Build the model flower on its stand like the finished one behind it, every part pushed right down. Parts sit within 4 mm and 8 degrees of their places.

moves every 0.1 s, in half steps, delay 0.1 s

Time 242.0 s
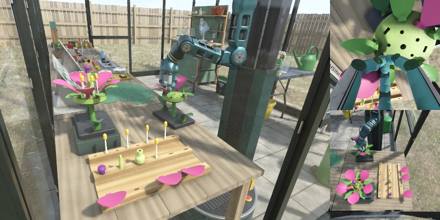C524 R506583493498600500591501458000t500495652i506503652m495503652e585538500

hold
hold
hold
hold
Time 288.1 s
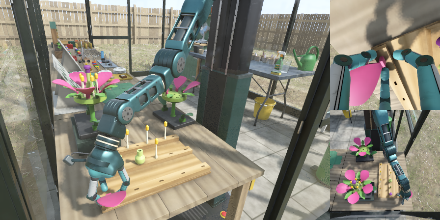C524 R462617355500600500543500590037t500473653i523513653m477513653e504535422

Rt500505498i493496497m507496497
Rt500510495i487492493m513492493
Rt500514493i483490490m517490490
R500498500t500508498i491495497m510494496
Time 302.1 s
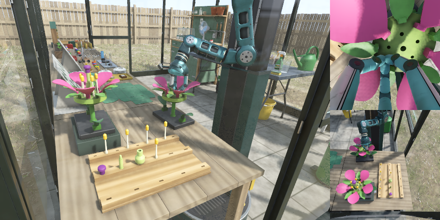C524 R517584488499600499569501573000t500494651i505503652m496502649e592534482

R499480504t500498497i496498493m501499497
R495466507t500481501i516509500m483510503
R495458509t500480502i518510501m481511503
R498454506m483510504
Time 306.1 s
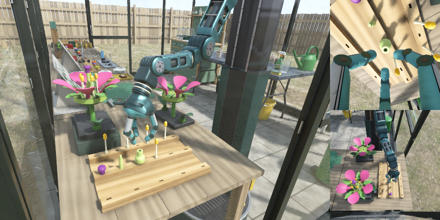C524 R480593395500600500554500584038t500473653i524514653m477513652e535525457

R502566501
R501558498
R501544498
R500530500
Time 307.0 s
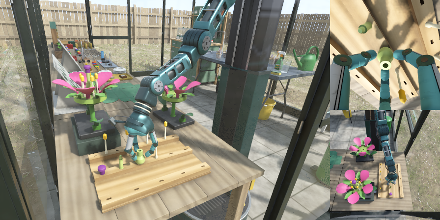C524 R480610396500600500554500584038t500473653i524514653m477513652e530520452

hold
Rt500505500m504498500
Rt500505500i495497500m504498500
Rt500505500i495497500m504498500
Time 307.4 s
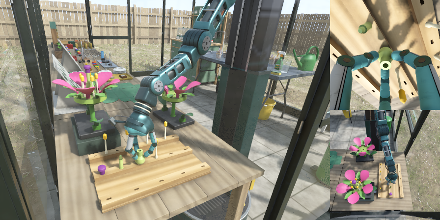C524 R480610396500600500554500584029t500478652i520511653m480511652e530520452

Rt500505500m504498500
Rt500505500i495497500m504498500
Rt500505500i495497500m504498500
Rt500505500i498499500m504497500
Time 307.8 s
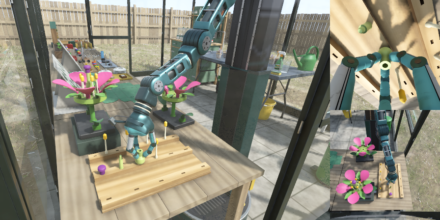C524 R480610396500600500554500584018t500484653i515509653m484509653e530520452

Rt500504498i494496497m506497497
Rt500512493i484491489m516491490
Rt500518489i476486483m523487484
R500498500t500514492i481489488m519489488
R500490500
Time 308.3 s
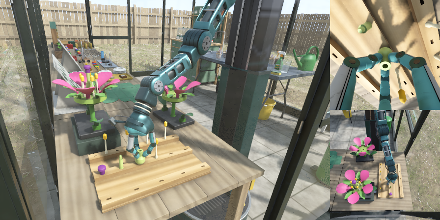C524 R480610396500600500554500584015t500486652i513508652m485509652e530520452

R500482500
R500472500i482490489
R500456500
R501438503
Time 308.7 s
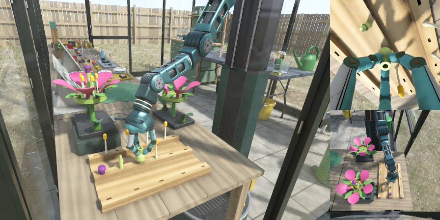C524 R480607396500600500554500584014t500486652i513508652m485509652e532522454

R506428519499500497500
R511432546t500515492i479489487m522488486
R515438569499502497500t500517491i477487485m524486484
R521442584499502497500t500518489i475486482m526485481
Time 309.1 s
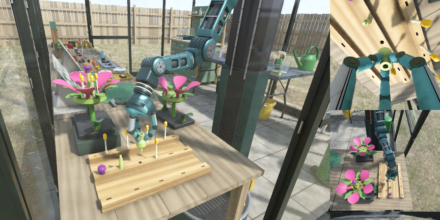C524 R481594398500600499554500584014t500486651i513508652m485509652e538528461

R524446594499504497500i475486482
R526448599498504499500
R527448597496502499500t500518490i475486483
R527448597497502497500
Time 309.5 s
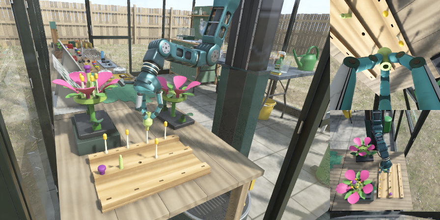C524 R486581419501600497556502583013t500487651i513507652m485508652e547535475

R526450599499504497500
R526450599499504497500i474487482
R529450598499504497500i474487482
R529450598499504497500i474487482
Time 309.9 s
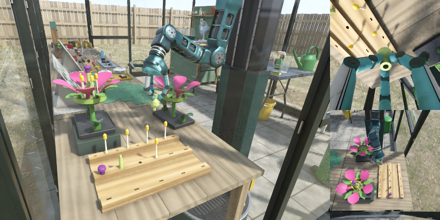C524 R492570440502600495558503581013t500487651i513507652m485508652e556537484

R531452596501504498500i474487482
R530452598500504500500i474487482m527485481
R530454598498506499500i474487482m527485481
R532460599499506497500i474487482m527486481
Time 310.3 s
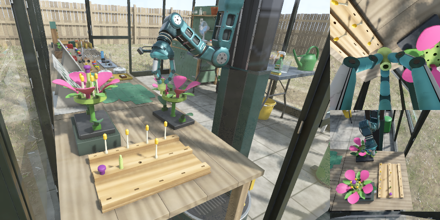C524 R498561457502600493560504580013t500487651i513507652m485508652e562538489

R537474603503506499500i474487482m526486481
R541490604504504499500t500517490i474487482m526486481
R544510597506504500500i474487482m527485481
R545530587509502503500i474488482m527485481
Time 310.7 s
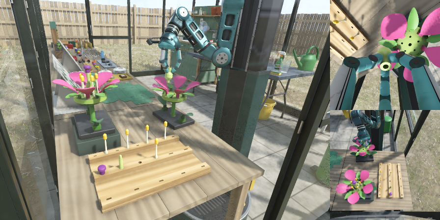C524 R506553481502600493564504577013t500487651i513507652m485508652e567538490

R540542572509502503500i474488482m527485481
R528544553508500501500i474488483m527486482
R514534533506498500500i474488483m527486482
Ri474488482m527486481
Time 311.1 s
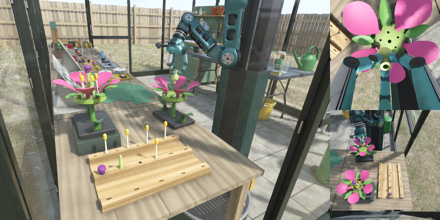C524 R514561497500600498565502576013t500487651i513507652m485508652e576538486

R499504504t500512494i480492488m521489487
Rt500511495i481492489m520490488
Ri481492489m520490487
R500510500503500499500i481492489m520490487
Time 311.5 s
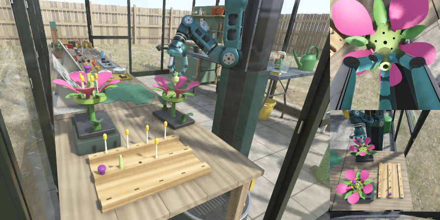C524 R515563499500600500564500577014t500486651i513507652m485508652e577538485

R496530501506500496500i481493489m520490487
R496542501506500494500i481493490m520490488
R496542501506500494500i481493489m520490488
R496536501i481493489m520490488
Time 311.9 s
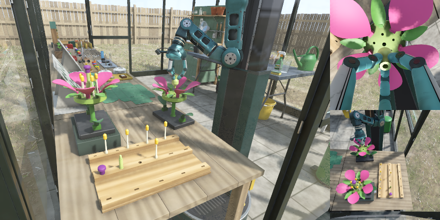C524 R514568499503600503564496577014t500486652i513507652m485508652e578538485

R498530499503500499500i481493490m520490488
R501520498i481493490m520490488
Ri481493490m520490488
Ri481493489m520490488
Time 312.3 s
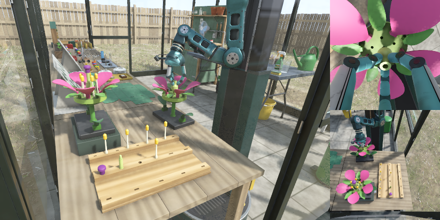C524 R514574499505600505564493576014t500486652i513507652m485508652e580537485

Ri481493489m520490488
Ri481493489m520490488
R500502500i481493490m520490488
R500506500i481493490m520490488
R500510500i481493490m520490488
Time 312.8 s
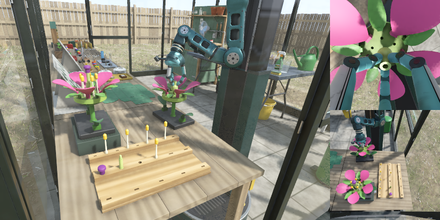C524 R514575499504600505564493576014t500486652i513508652m485508652e580537484

R500512500i481493489m520490487
R500512500t499513493i479492488m522489486
R501512498t499515492i477491486m524487484
Rt499517491i475490484m527486482
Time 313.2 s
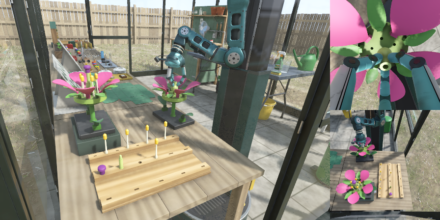C524 R514576499504600505564494576014t500486651i513508652m485509652e580537484

Rt499518490i473489483m528485481
Ri473489483m527486481
R500508500i473489483m527486481
R500500500i473489483m527486482
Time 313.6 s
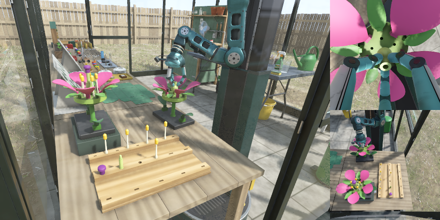C524 R514576499504600506564493576014t500487651i513508652m485509652e581537484

R499496497t499517491i473489483m527486482
R499494496t499515492i476491486m525487484
Rt499511495i481494490m521489488
Rt499511495i481494490m521489488
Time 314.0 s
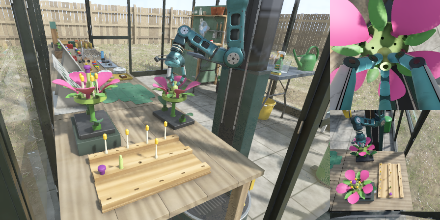C524 R514575498504600505564493576014t500486651i513507652m485509652e580537484

Rt499511494i481494489m521489487
Rt499512494i481494489m521489487
Rt499512494i481494490m521489487
R498500499t499512494i481494490m521489487
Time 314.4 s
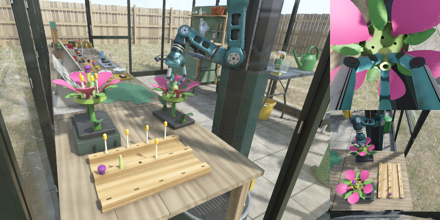C524 R514575498504600505564493576014t500486652i513507652m485509652e580537484

R498502499t499512494i481494490m521489487
R498504499t499512494i481494490m521489487
R500506500t499512494i481494490m521489487
R500508500i481494490m521489487
